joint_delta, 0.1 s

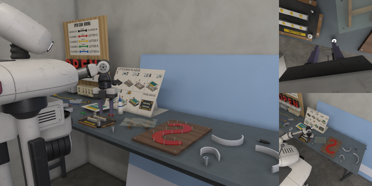R joints -83 109 61 118 59 104 -72, 579 111 96, 0 0 -100, 47 -88 0, 42. Torso joints 419. Base. Camera -92 -704 406, 73 65 -21, 66 -75 -2

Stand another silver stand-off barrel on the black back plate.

R538489509535507482528500 B500500500
